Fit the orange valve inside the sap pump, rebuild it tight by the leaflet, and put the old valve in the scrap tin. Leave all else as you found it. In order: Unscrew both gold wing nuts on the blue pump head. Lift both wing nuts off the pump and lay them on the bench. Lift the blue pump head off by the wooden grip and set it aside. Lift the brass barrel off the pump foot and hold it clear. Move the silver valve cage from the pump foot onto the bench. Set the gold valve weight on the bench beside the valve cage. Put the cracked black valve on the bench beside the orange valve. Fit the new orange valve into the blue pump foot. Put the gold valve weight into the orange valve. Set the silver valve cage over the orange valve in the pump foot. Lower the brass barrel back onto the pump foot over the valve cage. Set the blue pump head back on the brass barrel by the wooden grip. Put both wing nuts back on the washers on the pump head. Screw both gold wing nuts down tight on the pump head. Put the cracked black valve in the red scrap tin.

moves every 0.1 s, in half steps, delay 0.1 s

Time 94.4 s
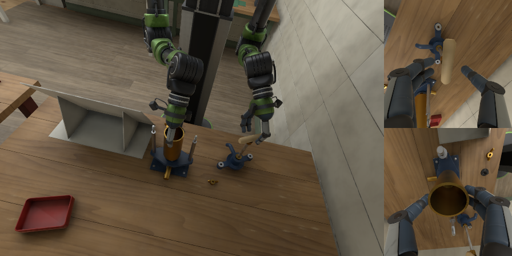C552 R504634343500600501522499598061t500460645i512538646m488539647e480600439 L575628346508597476532475409051t500534646i512466647m488466647e582603457

R499516503 L501518497m500505500
Lt500495499i500504499m500504499
R499500503 Lt500499500i500501500m500502500
hold
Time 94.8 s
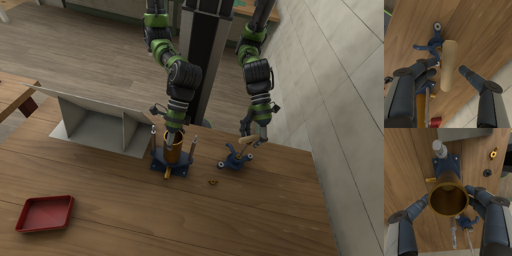C552 R504638343500600501522499598061t500460645i512538646m488539647e480600440 L575632346508597476532475409041t500529645i512472647m488471647e582603457

Li500499500
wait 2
R499498503t500514499i500488498m500488498 Lt500495500i500505500m500506500
Rt500499500i500499500m500499500
R499496503t500499500i500502500m500502500 Lt500495500i500505500
R499490503t500498500i500503500m500503500 Lt500495500i500505500m500506500
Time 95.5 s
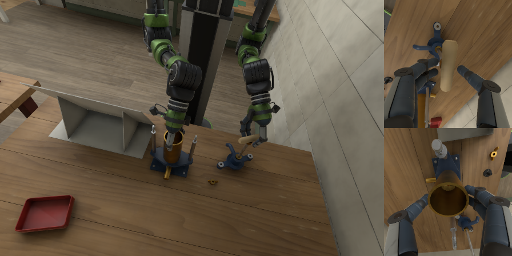C552 R504639343500600501522499598063t500459646i512539646m488539647e480600440 L575632346508597476532474409033t500526646i512475647m488475647e582603457

R498468501t500497500i500504500m500504500 Lt500495500i500505500m500506500
R497446502t500492500i500508500m500507500 Lt500495500i500505500
R488438503t500492500i500508500m500507500 Lt500495500i500505500m500506500
R477440505i500506500 Lt500495500i500505500m500506500
